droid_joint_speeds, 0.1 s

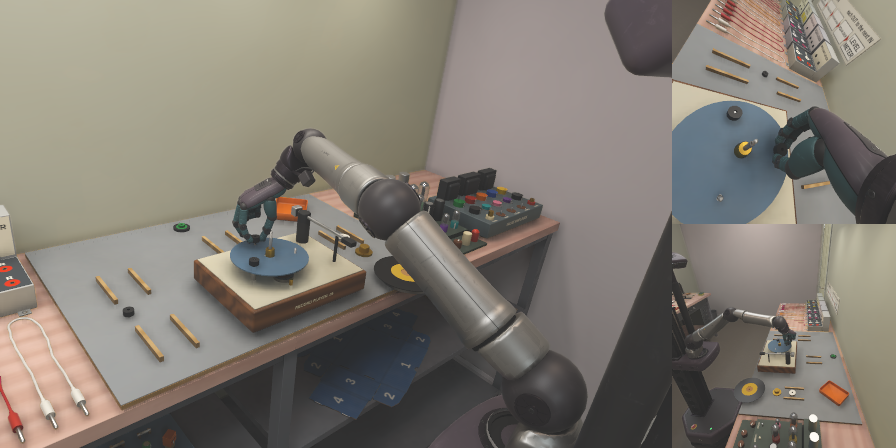R joints -12 58 -47 42 -105 -85 96, 722 63 129, 0 0 -100, 43 90 0, 14, tips 15 31 124, 24 59 125, 6 60 125, -9 40 58, -21 40 53. Torso joints 596. Base. Camera -126 645 637, 65 -64 -41, -66 -74 11

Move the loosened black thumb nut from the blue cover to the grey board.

[0.27, 0.24, 0.13, -0.64, 0.03, -0.42, -0.14, 1.00, 0.001, -0.028, 0.010, 0.000, 0.000, 0.000, 0.000, 0.000, 0.000, 0.000, 0.000, 0.000, -0.003, 0.008, -0.010, 0.000, 0.000, 0.000, 0.00]
